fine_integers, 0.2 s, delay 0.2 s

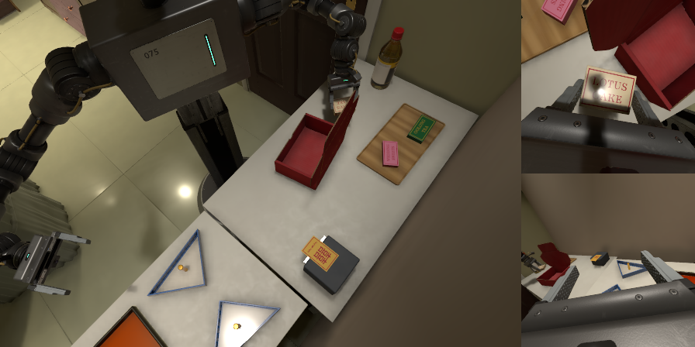R 449 -458 326, 59 81 -7, 80 -59 -5, 110. L 198 513 87, 38 -11 -92, -31 -95 -1, 81. Base. Camera 783 -30 1005, -45 11 -89, 43 90 -10
44892,-45847,32583,-17314,-8219,-15743,11000,19794,51274,8695,29901,-4705,6149,8141,0,0,0

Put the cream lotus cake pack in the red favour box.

44958,-45811,32578,-17322,-8223,-15734,11000,21048,41330,10103,28281,-8367,6009,7794,1,0,2
